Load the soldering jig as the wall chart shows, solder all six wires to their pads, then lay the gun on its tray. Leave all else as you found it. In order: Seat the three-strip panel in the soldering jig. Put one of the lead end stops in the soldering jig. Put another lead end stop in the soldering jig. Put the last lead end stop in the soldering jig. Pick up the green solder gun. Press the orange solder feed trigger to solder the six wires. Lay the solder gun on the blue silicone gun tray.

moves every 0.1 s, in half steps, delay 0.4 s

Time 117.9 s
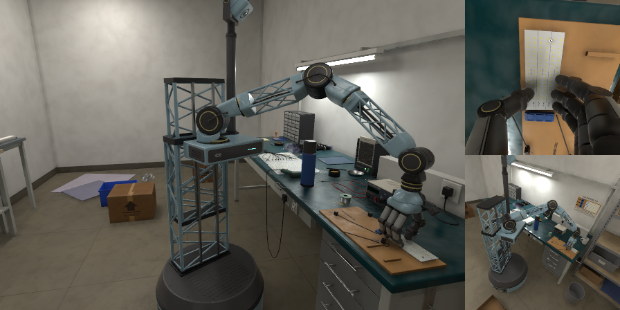C514 R649627459499600500402499479031t500472675i530532678m500526676r470532678e589493534

hold
hold
hold
hold
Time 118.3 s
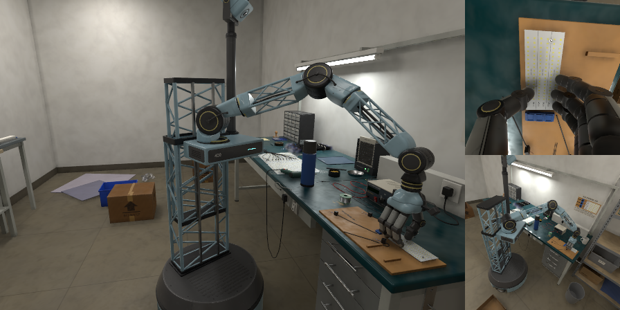C514 R649627459499600500402499479031t500472675i530532678m500526676r470532678e589493534

hold
hold
hold
hold
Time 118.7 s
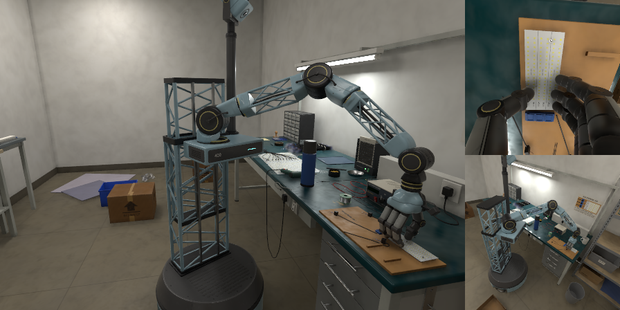C514 R649627459499600500402499479031t500472675i530532678m500526676r470532678e589493534

hold
hold
hold
hold
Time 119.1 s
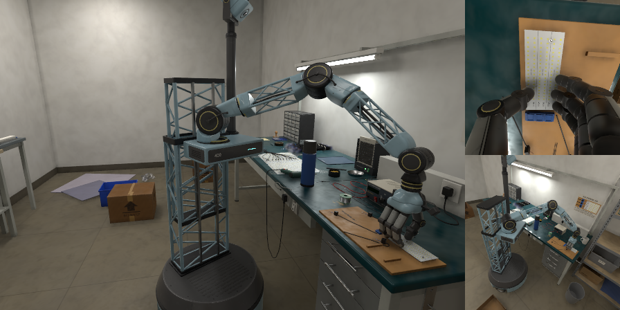C514 R649627459499600500402499479031t500472675i530532678m500526676r470532678e589493534

hold
hold
hold
hold
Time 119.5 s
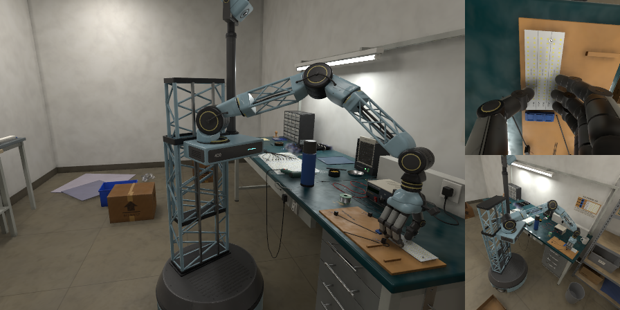C514 R649627459499600500402499479031t500472675i530532678m500526676r470532678e589493534

Rt500508498
R499500498t500502499i500497499m500504501r500497499
Rt500493501i500502500m500509502r500502500
Rt500488501i500505500m500511502r500505500
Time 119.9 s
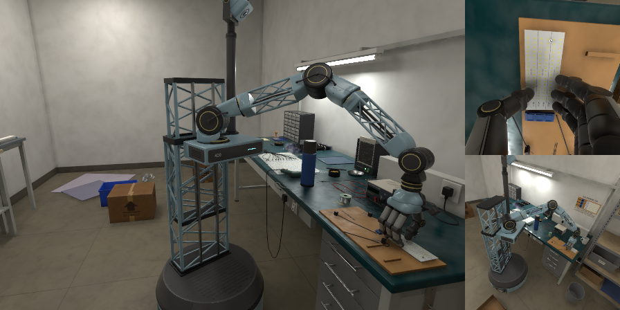C514 R649627459499600500402499479031t500472675i530532678m500526676r470532678e589493534

Rt500487501i500506500m500512502r500506500
Rt500492501m500510502
Ri500502500m500507501r500502500
Rt500499500m500501500
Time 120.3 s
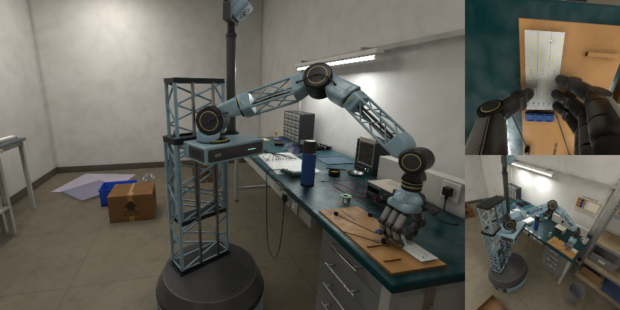C514 R649626459499600500402499479043t500465676i530535678m500532677r470535678e589493534

hold
Rm500498500
R500494500
R500482500m500499500
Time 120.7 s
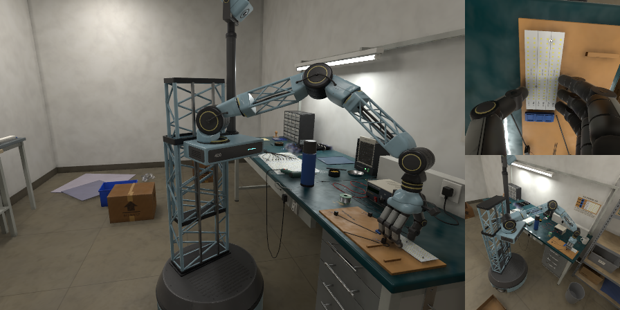C514 R649627459499600500402499479056t500460676i530538678m500540678r470538679e589493534

R500466500
R498450501
R500442500
R500452500
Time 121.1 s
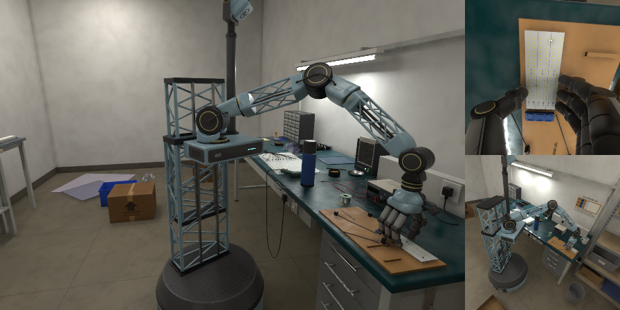C514 R649625459499600500402499479055t500460676i530538678m500538678r470538679e589492534

R500468500
hold
R500496500
hold
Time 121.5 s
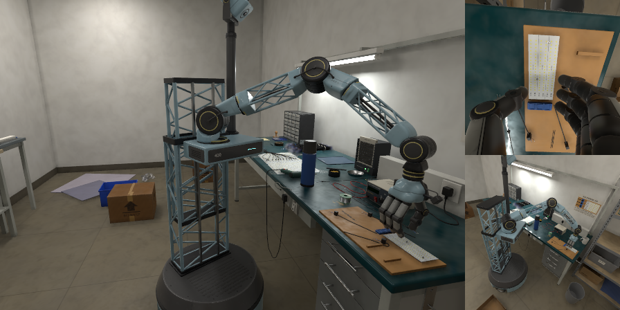C514 R649615459499600500402499479055t500460676i530538678m500538678r470538679e587486536

hold
hold
hold
hold
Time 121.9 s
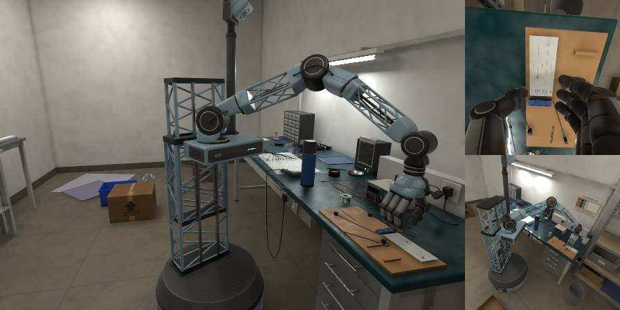C514 R649613459499600500402499479055t500460676i530538678m500538678r470538679e586485536

hold
hold
hold
hold
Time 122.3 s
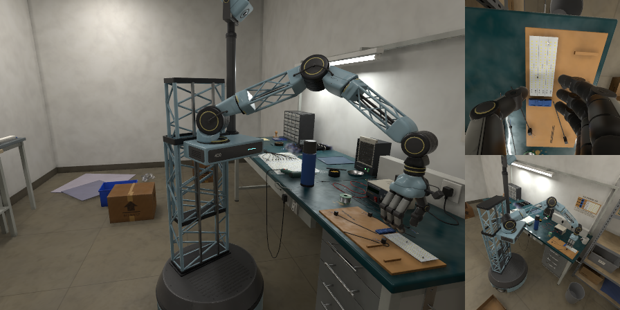C514 R649613459499600500402499479055t500460676i530538678m500538678r470538679e586485536

hold
hold
hold
hold
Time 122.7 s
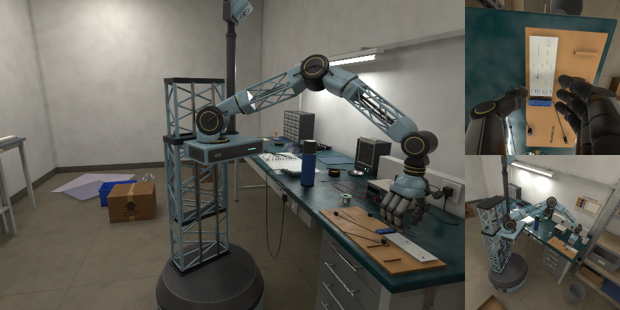C514 R649613459499600500402499479055t500460676i530538678m500538678r470538679e586485536

hold
hold
hold
hold
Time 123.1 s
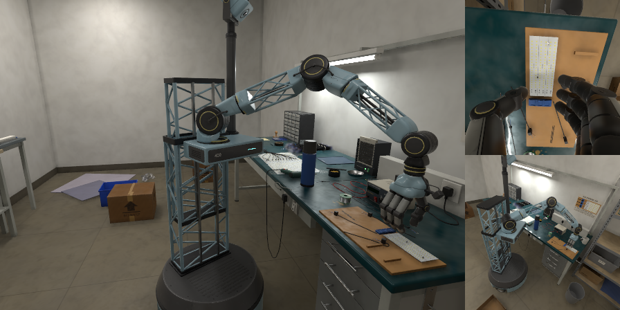C514 R649613459499600500402499479055t500460676i530538678m500538678r470538679e586485536

hold
hold
hold
hold
